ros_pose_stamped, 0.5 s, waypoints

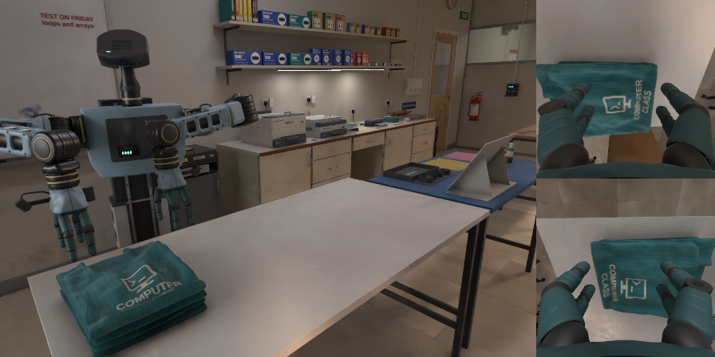R 521 -228 1008, 8 1 -100, -98 -18 -9, 92, tips 18 -55 131, 19 54 131, -19 53 132, -19 -54 131. L 481 -1 1008, 8 1 -100, 98 17 8, 92, tips 19 54 132, 19 -54 131, -19 -54 131, -19 53 132. Base. Camera 1341 -201 1346, -84 47 -27, 50 87 -3
right_pose: {position: {x: 0.5212, y: -0.2285, z: 1.0085}, orientation: {x: -0.766, y: 0.641, z: -0.029, w: 0.032}}
right_gripper: {position: 0.0920}
right_thumb: {thumb_x: 0.0185, thumb_y: -0.0546, thumb_z: 0.1315}
right_index: {index_x: 0.0186, index_y: 0.0536, index_z: 0.1313}
right_middle: {middle_x: -0.0186, middle_y: 0.0535, middle_z: 0.1316}
right_ring: {ring_x: -0.0186, ring_y: -0.0537, ring_z: 0.1313}
left_pose: {position: {x: 0.4814, y: -0.0007, z: 1.0084}, orientation: {x: 0.644, y: 0.764, z: 0.032, w: 0.027}}
left_gripper: {position: 0.0917}
left_thumb: {thumb_x: 0.0187, thumb_y: 0.0542, thumb_z: 0.1315}
left_index: {index_x: 0.0186, index_y: -0.0537, index_z: 0.1311}
left_middle: {middle_x: -0.0186, middle_y: -0.0537, middle_z: 0.1313}
left_ring: {ring_x: -0.0186, ring_y: 0.0534, ring_z: 0.1315}
base: {forward: 0.0000, left: 0.0000, turn_left: 0.000}

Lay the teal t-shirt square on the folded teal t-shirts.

right_pose: {position: {x: 0.4774, y: -0.2420, z: 1.0379}, orientation: {x: -0.767, y: 0.641, z: -0.008, w: 0.011}}
right_gripper: {position: 0.1058}
right_thumb: {thumb_x: 0.0185, thumb_y: -0.0610, thumb_z: 0.1314}
right_index: {index_x: 0.0186, index_y: 0.0611, index_z: 0.1313}
right_middle: {middle_x: -0.0186, middle_y: 0.0610, middle_z: 0.1316}
right_ring: {ring_x: -0.0186, ring_y: -0.0611, ring_z: 0.1313}
left_pose: {position: {x: 0.4359, y: -0.0033, z: 1.0380}, orientation: {x: 0.645, y: 0.764, z: 0.010, w: 0.007}}
left_gripper: {position: 0.1062}
left_thumb: {thumb_x: 0.0187, thumb_y: 0.0615, thumb_z: 0.1315}
left_index: {index_x: 0.0186, index_y: -0.0610, index_z: 0.1311}
left_middle: {middle_x: -0.0186, middle_y: -0.0612, middle_z: 0.1313}
left_ring: {ring_x: -0.0186, ring_y: 0.0610, ring_z: 0.1315}
base: {forward: 0.0000, left: 0.0002, turn_left: 0.000}
